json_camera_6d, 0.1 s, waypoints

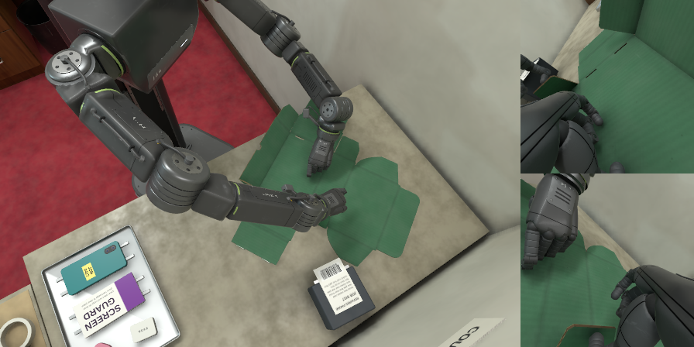R 187 86 941, 9 33 94, 85 -51 10, 30, tips 15 11 91, 13 69 91, 6 36 62, -9 33 55, -18 33 50. L 160 -25 1050, -2 40 92, 32 -87 38, 31, tips 13 -9 91, 13 -70 91, 5 -37 63, -8 -34 55, -18 -33 50. Base. Camera 950, 3 -40 -92
{"right": {"position": [0.187, 0.086, 0.941], "rotation": [-0.512, -0.793, 0.331, 0.854, -0.511, 0.099], "gripper": 0.030, "thumb": [0.015, 0.011, 0.091], "index": [0.013, 0.069, 0.091], "middle": [0.006, 0.036, 0.062], "ring": [-0.009, 0.033, 0.055], "little": [-0.018, 0.033, 0.050]}, "left": {"position": [0.160, -0.025, 1.050], "rotation": [-0.947, -0.303, 0.109, 0.321, -0.866, 0.383], "gripper": 0.031, "thumb": [0.013, -0.009, 0.091], "index": [0.013, -0.070, 0.091], "middle": [0.005, -0.037, 0.063], "ring": [-0.008, -0.034, 0.055], "little": [-0.018, -0.033, 0.050]}, "base": [0.000, 0.000, 0.000]}

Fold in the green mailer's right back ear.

{"right": {"position": [0.202, 0.070, 0.973], "rotation": [-0.511, -0.793, 0.331, 0.854, -0.511, 0.096], "gripper": 0.030, "thumb": [0.014, 0.009, 0.090], "index": [0.013, 0.069, 0.091], "middle": [0.005, 0.037, 0.064], "ring": [-0.009, 0.033, 0.056], "little": [-0.018, 0.033, 0.050]}, "left": {"position": [0.160, -0.021, 1.058], "rotation": [-0.946, -0.308, 0.104, 0.324, -0.864, 0.386], "gripper": 0.030, "thumb": [0.010, -0.011, 0.092], "index": [0.012, -0.070, 0.091], "middle": [0.005, -0.037, 0.063], "ring": [-0.008, -0.034, 0.055], "little": [-0.018, -0.033, 0.051]}, "base": [0.000, 0.000, 0.000]}
